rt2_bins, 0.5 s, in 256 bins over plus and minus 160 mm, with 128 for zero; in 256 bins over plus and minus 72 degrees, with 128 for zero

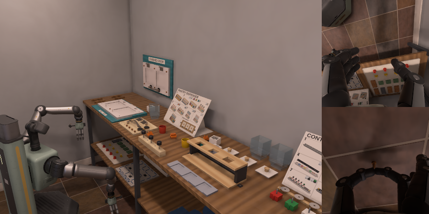R 473 -290 51, 0 -2 -100, -47 -88 2, 0, tips 0 -9 129, 23 94 136, 0 5 131, -23 91 137. L 577 191 601, -1 0 -100, 63 77 -1, 76, tips 0 48 145, 23 -46 147, 0 -46 146, -23 -46 147. Base. Camera -740 -1662 1619, 78 54 -32, 57 -82 0

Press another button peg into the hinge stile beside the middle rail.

0 126 130 104 129 130 125 254 128 128 128 128 127 129 128 128 128 128 128 128 128 128 128 128 128 128 100 128 128 128 128 128 128 128 128 128 128 128 128 128 128 128
